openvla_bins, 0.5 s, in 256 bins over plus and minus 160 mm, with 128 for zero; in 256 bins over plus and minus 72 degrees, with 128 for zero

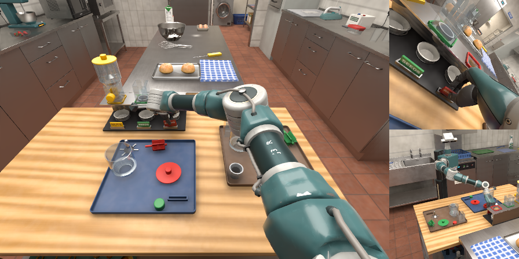R -116 -40 836, 13 67 73, -2 -73 68, 1, tips 15 38 125, 24 54 126, 6 55 126, -10 41 60, -21 40 54. Base. Head -30 41. Camera 578, 0 -75 -66

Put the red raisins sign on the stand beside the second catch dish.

130 131 131 125 119 138 0 128 128 128 128 128 128 128 128 128 128 128 128 128 128 128 128 128 128 128 128
